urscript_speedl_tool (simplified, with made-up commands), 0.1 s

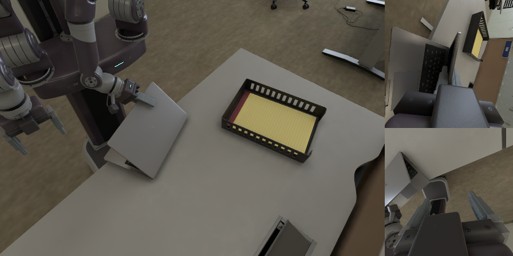R -402 593 395, 0 100 0, -78 0 -63, 94. L -153 736 648, 77 64 4, 63 -74 -25, 10. Camera 859, 0 81 59, 100 0 0

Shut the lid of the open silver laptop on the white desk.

right: speedl(in_tool([-0.001, 0.000, 0.000, 0.00, 0.00, 0.00]), a=5)
right: rq_move(0)
left: speedl(in_tool([-0.003, -0.013, -0.030, 0.16, 0.21, -0.19]), a=5)
left: rq_move(241)
